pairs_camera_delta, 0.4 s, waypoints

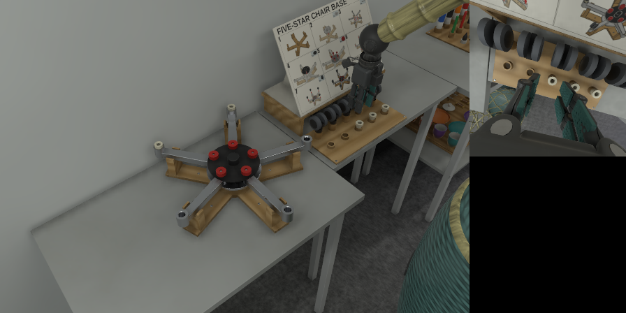R 412 -178 1435, 3 70 71, 79 -45 41, 40. Camera 1033, -4 -70 -71

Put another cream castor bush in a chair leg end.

position x=+15 y=+28 z=+38 rotation rx=+0.0 ry=+0.5 rz=-0.4
